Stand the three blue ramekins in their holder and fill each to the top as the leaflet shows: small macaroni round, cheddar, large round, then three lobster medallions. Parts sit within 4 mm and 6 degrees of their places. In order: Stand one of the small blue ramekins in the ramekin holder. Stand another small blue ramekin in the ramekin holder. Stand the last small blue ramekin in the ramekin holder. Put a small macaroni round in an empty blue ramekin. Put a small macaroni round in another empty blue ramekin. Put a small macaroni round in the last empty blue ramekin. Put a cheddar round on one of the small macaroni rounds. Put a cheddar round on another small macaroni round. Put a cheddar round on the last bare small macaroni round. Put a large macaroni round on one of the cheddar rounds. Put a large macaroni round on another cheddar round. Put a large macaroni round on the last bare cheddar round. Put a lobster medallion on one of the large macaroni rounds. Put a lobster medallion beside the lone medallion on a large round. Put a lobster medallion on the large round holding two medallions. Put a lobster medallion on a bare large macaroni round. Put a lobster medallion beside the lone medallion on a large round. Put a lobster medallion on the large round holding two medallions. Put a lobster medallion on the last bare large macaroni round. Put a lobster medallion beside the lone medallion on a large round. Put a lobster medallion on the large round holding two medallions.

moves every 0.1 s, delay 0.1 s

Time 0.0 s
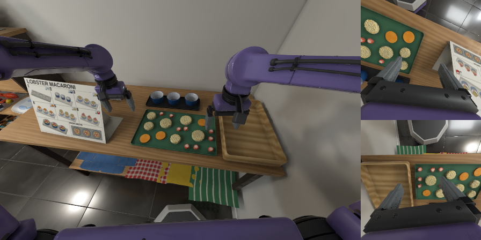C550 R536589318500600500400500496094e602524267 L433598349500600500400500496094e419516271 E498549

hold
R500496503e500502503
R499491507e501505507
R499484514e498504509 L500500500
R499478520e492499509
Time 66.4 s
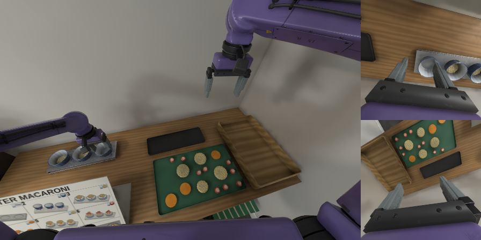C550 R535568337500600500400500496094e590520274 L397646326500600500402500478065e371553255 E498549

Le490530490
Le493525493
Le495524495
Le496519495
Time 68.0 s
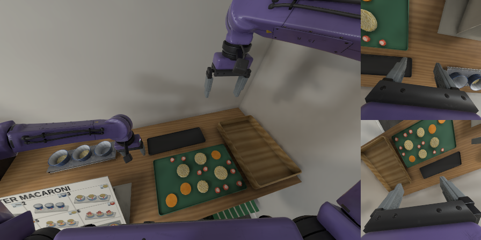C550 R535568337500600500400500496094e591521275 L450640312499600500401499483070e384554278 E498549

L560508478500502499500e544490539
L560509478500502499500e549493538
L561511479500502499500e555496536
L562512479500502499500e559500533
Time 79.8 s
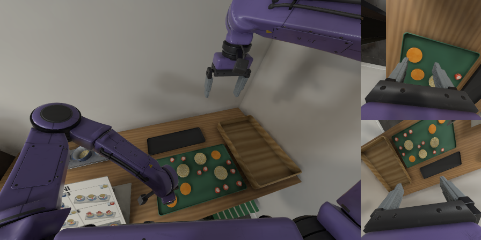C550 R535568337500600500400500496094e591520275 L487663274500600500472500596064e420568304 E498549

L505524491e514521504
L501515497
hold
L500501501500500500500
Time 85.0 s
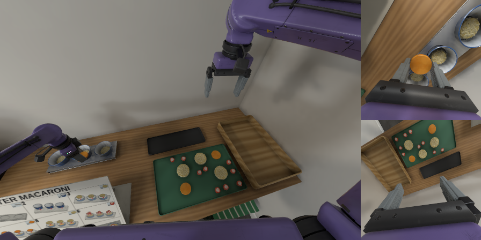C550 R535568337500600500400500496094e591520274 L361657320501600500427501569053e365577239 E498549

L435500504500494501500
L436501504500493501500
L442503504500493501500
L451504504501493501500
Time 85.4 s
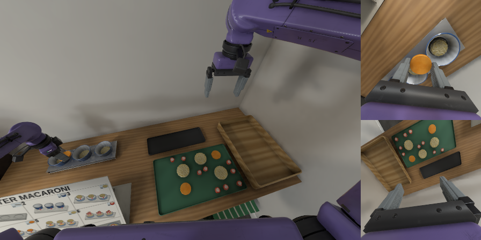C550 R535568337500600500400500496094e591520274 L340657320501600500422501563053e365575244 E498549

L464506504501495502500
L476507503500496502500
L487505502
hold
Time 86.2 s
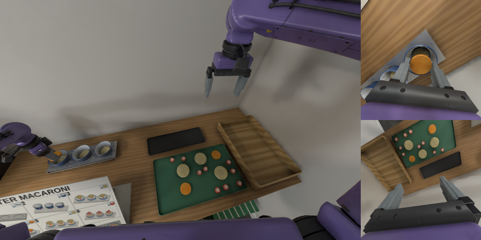C550 R535568337500600500400500496094e591520275 L326660322500600500418500558053e368574255 E498549

L500504500
L500508500e500505500
L501511500
L501512500
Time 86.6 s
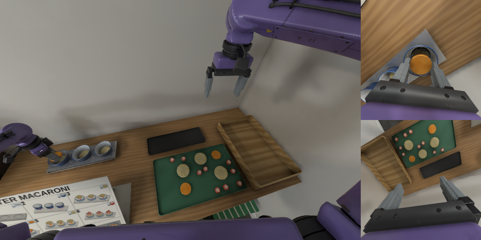C550 R535567337500600500400500496094e591520274 L326662322500600500418500558053e368575256 E498549

L500511500
L500510500
L500508500
L501506500
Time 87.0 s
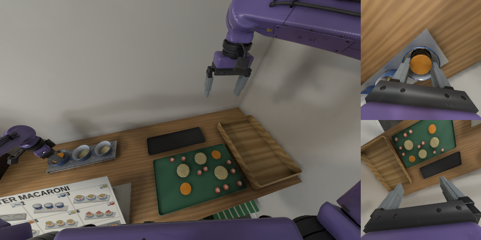C550 R535567337500600500400500496094e591520274 L327666322500600499418500558053e369576257 E498549

L500503500
L500501500500500499510
L500500500500500499507
hold
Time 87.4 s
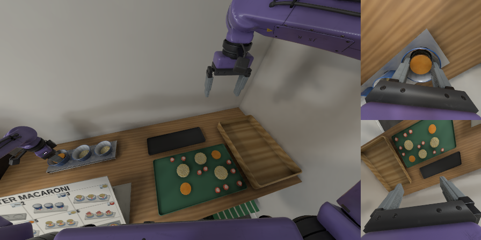C550 R535567337500600500400500496094e591520274 L327667322500600500418501557059e369577259 E498549

hold
hold
hold
L501500500500500500494
hold
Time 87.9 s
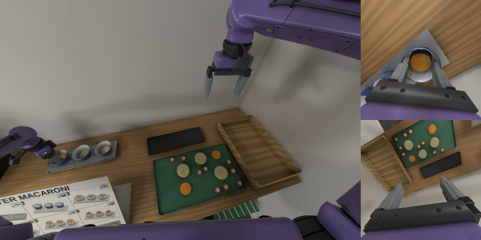C550 R535567337500600500400500496094e591520274 L327667322500600500418500558053e369577258 E498549

hold
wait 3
L500491500
L502480500
L512469500500499500500
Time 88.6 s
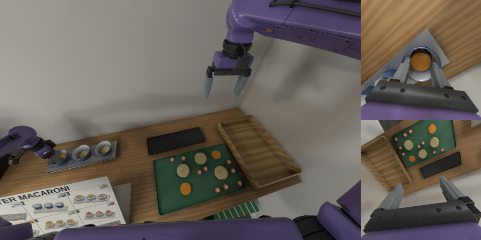C550 R535567337500600500400500496094e591520274 L327665322500600500418500558053e369577258 E498549

L524463500500498500500
L539463501500498500500
L550467501500497500505
L559475502500497500500
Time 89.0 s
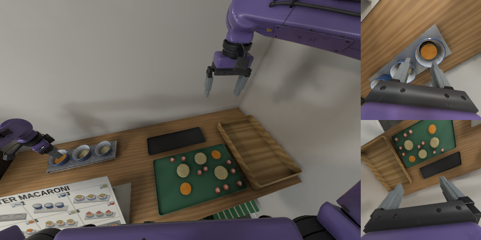C550 R535567337500600500400500496094e591520275 L337652322500600500417500556055e366574248 E498549

L562481502500496500505
L564488502
L565492501499497499505
L566497501499497499500
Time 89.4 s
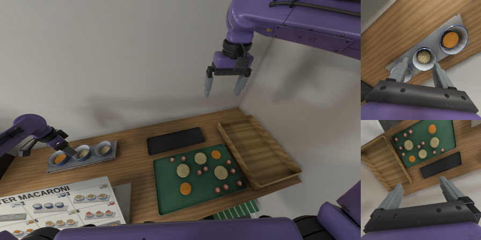C550 R535567337500600500400500496094e591520274 L362645323499600501414499552068e365576240 E498549

L567499501499496499500
L567502501499496499500
L567504501500497499500
L566506501500497499500e503490523
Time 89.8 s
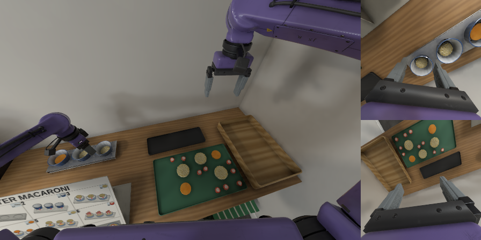C550 R535567337500600500400500496094e591520274 L383645323499600500412499548068e365574242 E498549

L566506501500497499500e506488528
L567507501500497499500
L567507501500497499500
L567508499500496499500
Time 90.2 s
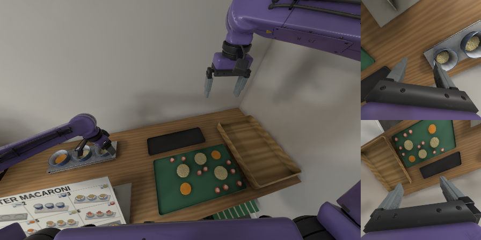C550 R535568337500600500400500496094e591521275 L411648324499600500410499544068e369569256 E498549

L566508498500496499500
L566508495500497499500e523489543
L566508494500497499500e527490543
L567508491500497499500e532492544
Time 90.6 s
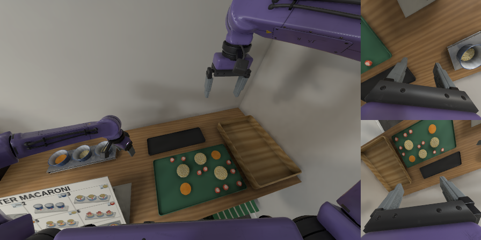C550 R535568337500600500400500496094e591521274 L431651323499600500409499540068e374564268 E498549

L566507489500497499500e535491542
L565506485500497499500e536494539
L564507481500497499500
L563506477500496499500
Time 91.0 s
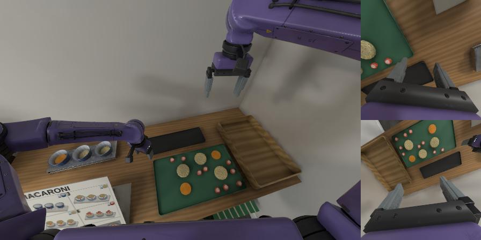C550 R535568337500600500400500496094e591520274 L455653319499600500407499537068e387560284 E498549

L561506473499496499500e544496531
L559505468499497499500e545498527
L556505463500497499500e547499524
L553504459500497499500e548497520
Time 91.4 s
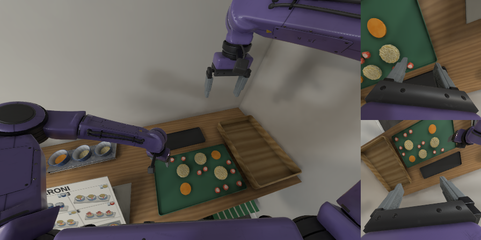C550 R535568337500600500400500496094e591520274 L477655309499600500405499532068e404559296 E498549

L551506456500497499500e551500518
L549510456499497499500
L546516458499497499500
L539523465500497499500
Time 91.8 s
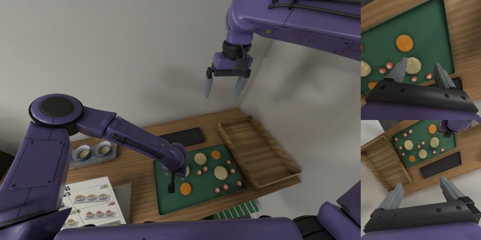C550 R535568337500600500400500496094e591521275 L497659292499600500404499528068e428559304 E498549

L530527472e541519506
L518527484500498499500e526522504
L509523492e513520503
L502514497
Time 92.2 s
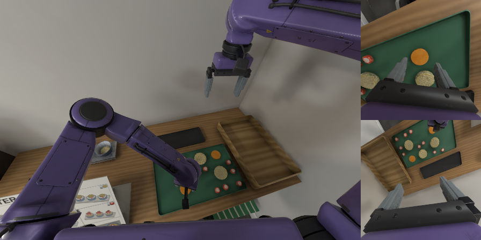C550 R535568337500600500400500496094e590520274 L506668285499600500403499525068e440565306 E498549

L500506499
hold
hold
L501506499
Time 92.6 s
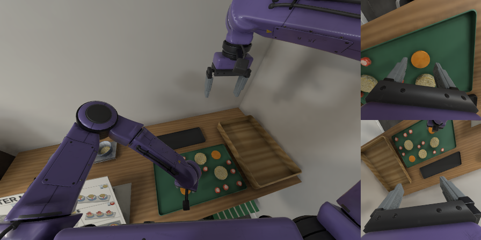C550 R535568337500600500400500496094e591520274 L506670284500600500403500525068e441567306 E498549

L501511499
L501515499
L500515500
L500512500
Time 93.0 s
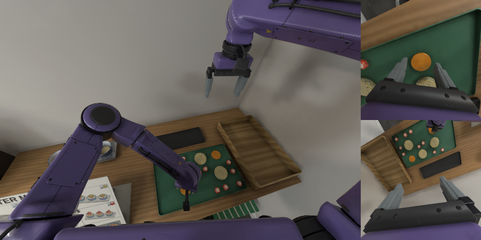C550 R535568337500600500400500496094e591520274 L506674284500600500403500525068e442570306 E498549

L500509500
L500505500
L500503500
hold
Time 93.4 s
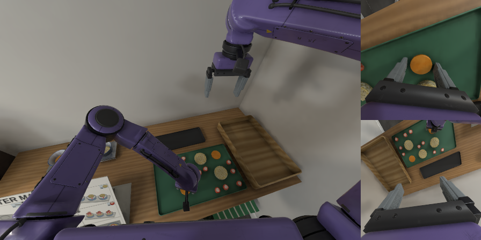C550 R535568337500600500400500496094e591520274 L506677284500600500403500525068e443571306 E498549

hold
hold
L500500500500501500481
hold
hold
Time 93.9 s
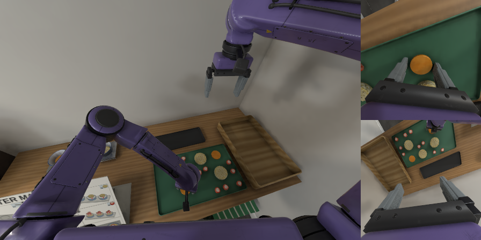C550 R535568337500600500400500496094e591520274 L506677284500600500403500526055e443571306 E498549

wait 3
L500490500e495497500
L499479500
L495465504
L487458509
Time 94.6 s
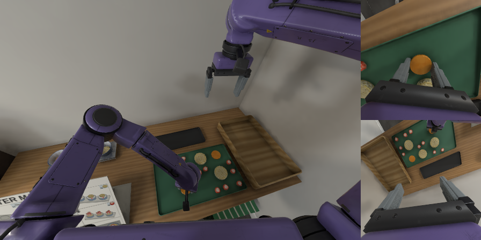C550 R535568337500600500400500496094e591520274 L506674284500600500403500526054e441569306 E498549

L474460519e459471494
L461468528e446479491
L451480535e439488488
L447489538e441492484
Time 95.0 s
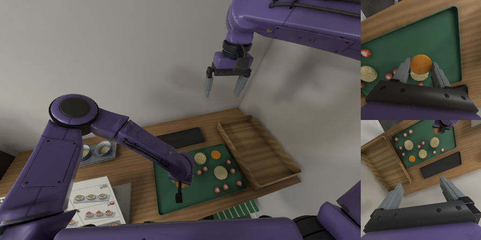C550 R535568337500600500400500496094e590520275 L496658292500600500404500526054e422558303 E498549

L445495539e443497481
L445498538e448502479
L443500536e450504476
L442501534e452506473
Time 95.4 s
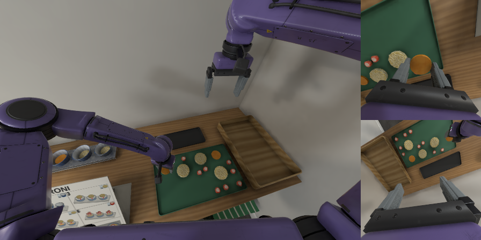C550 R535568337500600500400500496094e591520274 L479656304501600500404501526054e407558297 E498549

L440501530e455505470
L438501527e460507469
L437501523e463507467
L436500520e464509464
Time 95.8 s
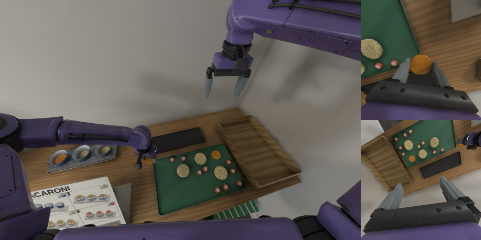C550 R535568337500600500400500496094e591520274 L454657317501600500404501526054e386561283 E498549

L435500516e467509462
L434500512e470511461
L433501509e473512460
L433501508e478514463
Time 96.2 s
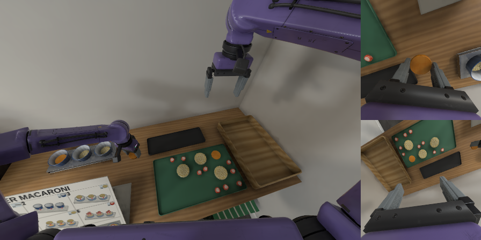C550 R535568337500600500400500496094e591520274 L433656323501600500404500526054e377564272 E498549

L433501507
L433501506
L433500506
L433501505
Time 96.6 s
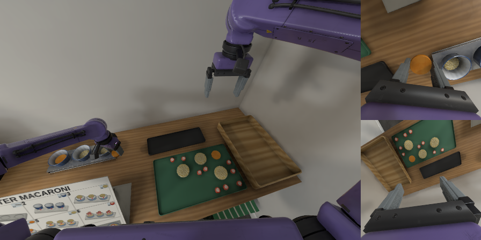C550 R535568337500600500400500496094e591520274 L406656326501600501404500526054e368569256 E498549

L432500505
L432501504
L433501504
L435502504
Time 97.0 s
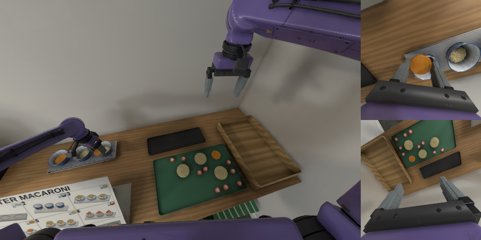C550 R535568337500600500400500496094e591520274 L381657328501600500404500526054e367572250 E498549

L441503504
L449505504
L462507503e501503507
L474509502
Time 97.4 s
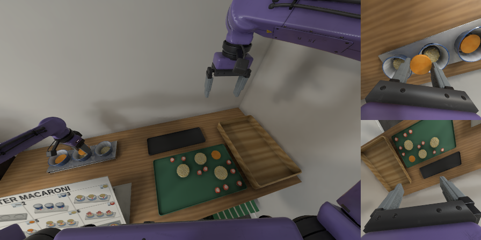C550 R535568337500600500400500496094e591520274 L360658329500600500404500526054e367572252 E498549

L487507500
L495503501500499500500
L499500500
hold
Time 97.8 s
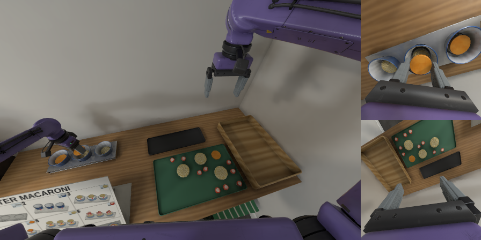C550 R535568337500600500400500496094e591520274 L355660329500600500403500526054e367573252 E498549

hold
L500504500
L500508500
L501511499
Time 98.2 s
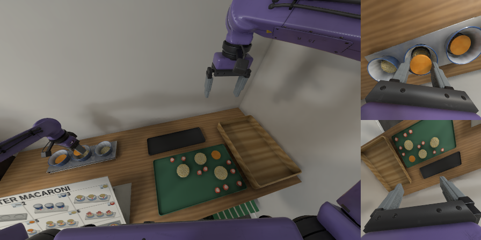C550 R535568337500600500400500496094e591520275 L355662330500600500403500526054e367573253 E498549

L501512499
L501512500
L500510500
L500508500
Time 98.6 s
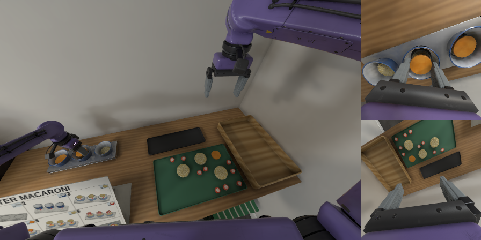C550 R535568337500600500400500496094e591520274 L355666329500600500403500526054e368574255 E498549

L500505500
L500503500
L500502499500501500510
L500501499500501500507
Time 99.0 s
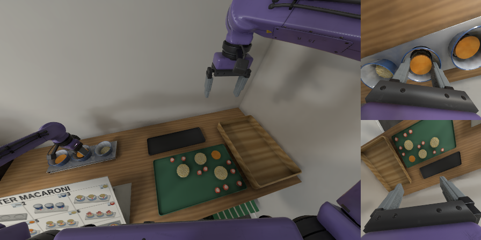C550 R535568337500600500400500496094e591520274 L355668329500600500403500526055e368574256 E498549

hold
L500500500
hold
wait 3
L500500500500500500494
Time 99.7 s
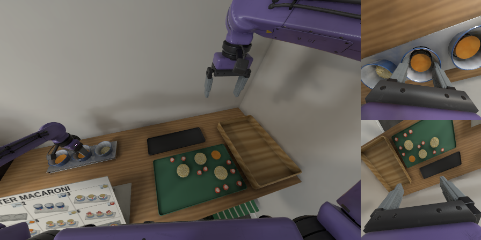C550 R535568337500600500400500496094e591520274 L355668329500600500403500526059e368574256 E498549

hold
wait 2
L500491500
L502482500
L512475502
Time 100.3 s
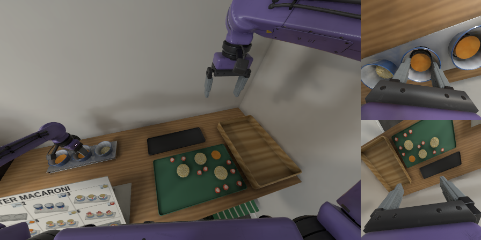C550 R535568337500600500400500496094e591520274 L355667329500600500403500526053e368574256 E498549

L525474504
L541477508
L552483510
L560489512
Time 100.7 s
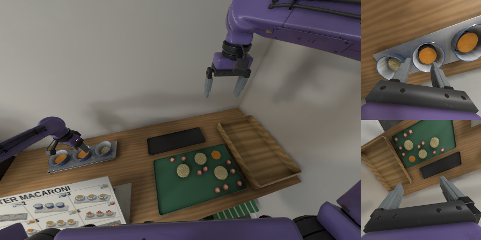C550 R535568337500600500400500496094e591521275 L366657331500600500403500526053e368571254 E498549

L562493512e506492517
L562494512500500500500e509491523
L562496512e511490525
L562496512e514489529
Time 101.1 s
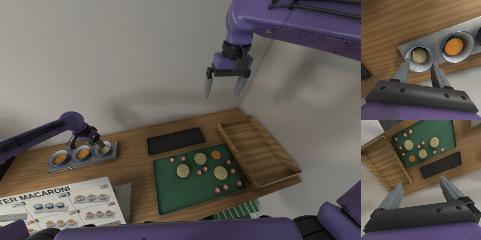C550 R535568337500600500400500496094e591521274 L385655335500600500403500526053e369569259 E498549

L562496512e517488531
L563496512e520489533
L562496512e523490534
L562497512e526490534
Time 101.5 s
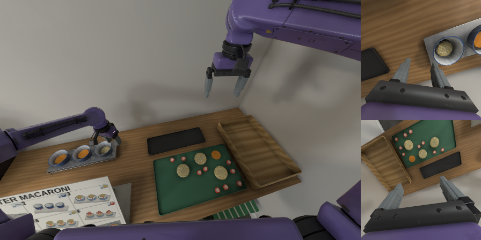C550 R535568337500600500400500496094e591520274 L411653340500600500403500526053e378563274 E498549

L562496512e530491535
L562496512e533492534
L562496512e535493532
L562496512e538496531
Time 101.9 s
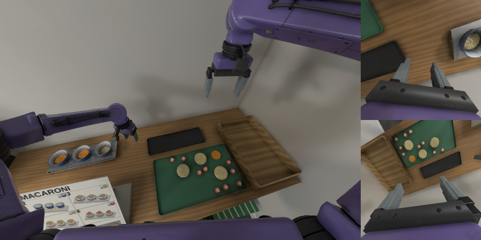C550 R535568337500600500400500496094e591520274 L432652344500600500403500526053e387561283 E498549

L562496512e540497529
L562496512e542499527
L560496511e542501524
L554497510e540502520
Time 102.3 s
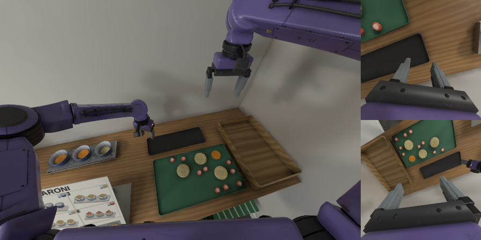C550 R535568337500600500400500496094e591520274 L455650349500600500403500526053e402559295 E498549

L547497509e535503515
L535498507
L525498505
L513499503
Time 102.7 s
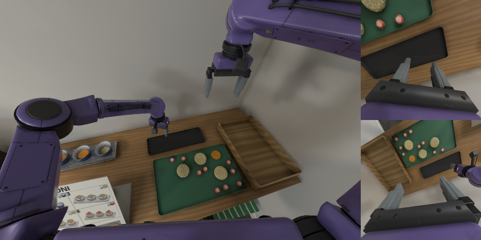C550 R535568337500600500400500496094e590520274 L474649352500600500403500526053e417560302 E498549

hold
hold
hold
B500500499
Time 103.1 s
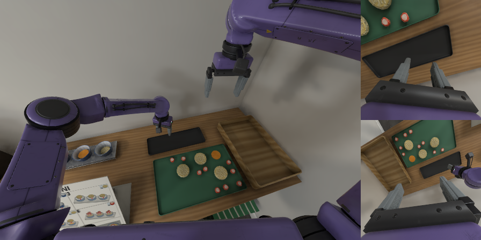C550 R535568337500600500400500496094e591520274 L476649353500600500403500526053e419560302 E498549

B499500492
B497500478
B494500461
R503500498 L503499499 B492500447
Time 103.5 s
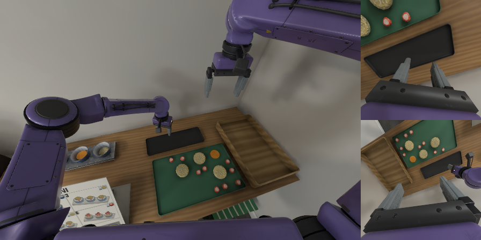C550 R535568337500600500400500496094e592520272 L477649353501600500403501526053e421560303 E498549

B490500437
R503499498 L503499499 B489501431
B489501428
B489501429
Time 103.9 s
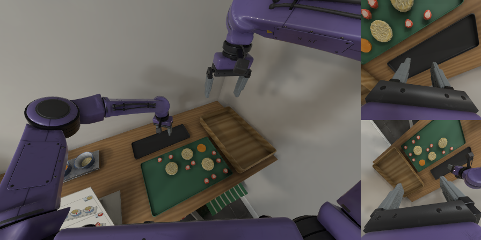C550 R535568337500600500400500496094e591520274 L477649353500600500403500526053e418560302 E498549

R499500500 B490501435
B491500444
B493500456
B495500469
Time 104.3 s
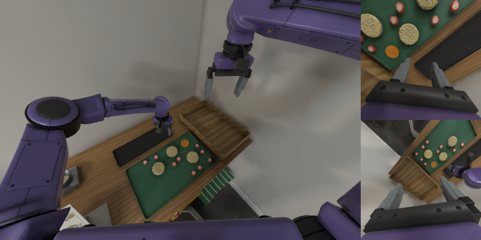C550 R535568337500600500400500496094e591521274 L477649353500600500403500526053e419560302 E498549

R497500501 L498500500 B498500485
L497501500
hold
hold
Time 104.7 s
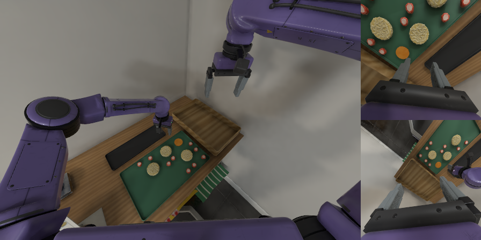C550 R535568337500600500400500496094e591520275 L476649353500600500403500526053e418560302 E498549

hold
L501499499
hold
hold
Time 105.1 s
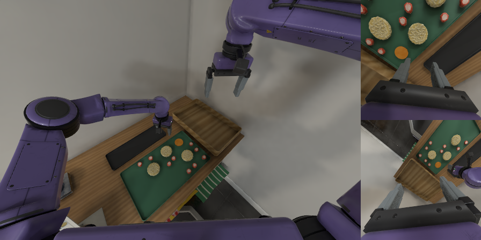C550 R535568337500600500400500496094e591520274 L476649353500600500403500526053e418560302 E498549

hold
E505501
E525505
E556512
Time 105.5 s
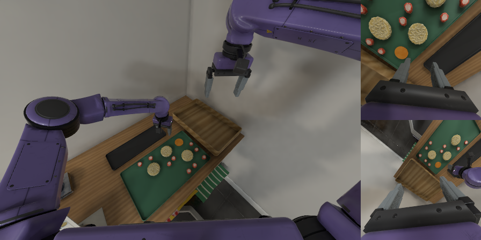C550 R536568337500600500400500497094e591520273 L478649353500600500404500527053e419560303 E498549

E591520
E618526
E632528
E630528
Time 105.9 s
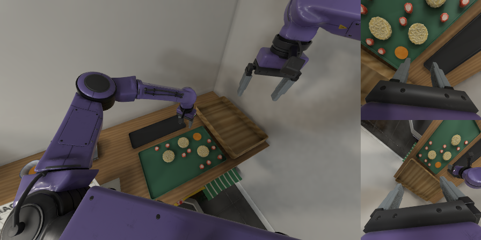C554 R566566321500600500404500527094e600519244 L516648355500600500416500555053e445559325 E516553

E612524
E580517
hold
hold
